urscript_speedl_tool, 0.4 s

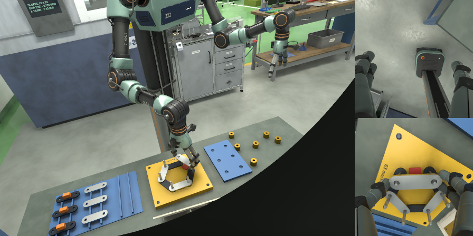R -58 615 577, 0 100 0, 74 0 -67, 81, tips 0 -49 146, 12 49 147, -12 49 147. L 437 470 986, 0 100 0, -68 0 -74, 126, tips 0 75 145, 12 -74 147, -12 -74 147. Base. Camera 680, -8 58 81, 99 14 0

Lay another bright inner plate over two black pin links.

speedl(in_tool([0.001, 0.000, 0.057, 0.00, 0.00, 0.00]), a=5) # right
rq_move(121) # right
set_thumb([0.000, 0.000, 0.000]) # right
set_index([0.000, 0.000, 0.000]) # right
set_middle([0.000, 0.000, 0.000]) # right
speedl(in_tool([0.000, 0.000, 0.000, 0.00, 0.00, 0.00]), a=5) # left
rq_move(0) # left
set_thumb([0.000, 0.000, 0.000]) # left
set_index([0.000, 0.000, 0.000]) # left
set_middle([0.000, 0.000, 0.000]) # left
set_base([0.000, 0.000, 0.000])
